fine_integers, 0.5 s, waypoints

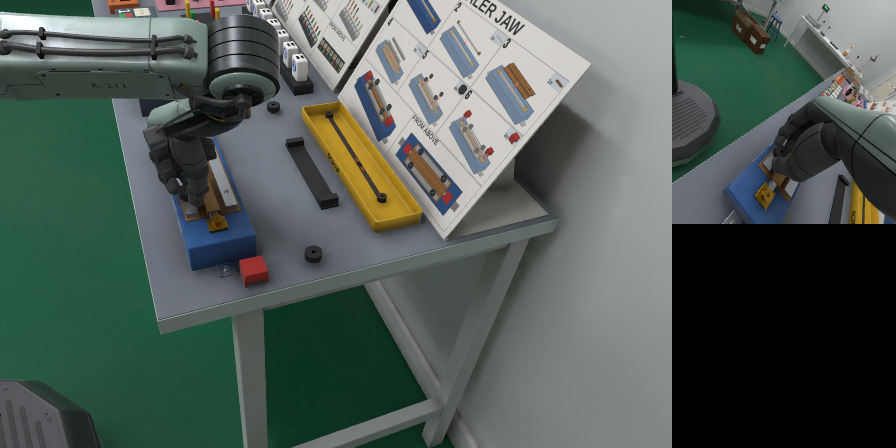R 530 -105 877, 0 0 -100, -17 98 0, 18, tips 19 38 149, 31 76 150, 8 75 149, -13 49 80. Base. Camera 375 -690 1361, 42 61 -68, 86 -51 7
52971,-10539,87684,-2721,31262,-17,1779,1939,3827,14882,3128,7559,15004,836,7474,14927,-1324,4863,7976,0,0,0

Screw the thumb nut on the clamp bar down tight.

52871,-10572,87681,2519,31317,-16,0,2220,6477,13832,2882,6143,14509,767,6346,14413,-1323,4867,7321,13,1,-2
